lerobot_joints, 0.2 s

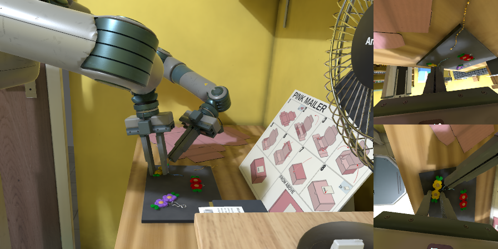R joints 80 0 -109 104 -116 80 24, 480 104 28, 21 -2 -98, 98 -7 21, 28. L joints 59 44 -80 84 -55 76 82, 511 156 53, -45 -67 -59, 83 -56 0, 2. Torso joints 749. Base. Camera 677 -667 416, -15 94 -30, 98 17 5
{"right_j1.pos": 79.9, "right_j2.pos": 0.1, "right_j3.pos": -108.6, "right_j4.pos": 104.3, "right_j5.pos": -116.5, "right_j6.pos": 80.0, "right_j7.pos": 24.3, "right_grip.pos": 22, "left_j1.pos": 59.4, "left_j2.pos": 44.1, "left_j3.pos": -80.3, "left_j4.pos": 83.9, "left_j5.pos": -55.3, "left_j6.pos": 76.5, "left_j7.pos": 82.4, "left_grip.pos": 2, "t1.pos": 749.2, "forward.pos": 0.0, "left.pos": 0.0, "turn_left.pos": 0.0}

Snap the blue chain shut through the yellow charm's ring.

{"right_j1.pos": 78.5, "right_j2.pos": 1.8, "right_j3.pos": -105.9, "right_j4.pos": 100.1, "right_j5.pos": -108.1, "right_j6.pos": 77.3, "right_j7.pos": 16.5, "right_grip.pos": 22, "left_j1.pos": 58.3, "left_j2.pos": 44.6, "left_j3.pos": -80.5, "left_j4.pos": 84.5, "left_j5.pos": -55.7, "left_j6.pos": 75.6, "left_j7.pos": 81.8, "left_grip.pos": 0, "t1.pos": 749.1, "forward.pos": 0.0, "left.pos": 0.0, "turn_left.pos": 0.0}
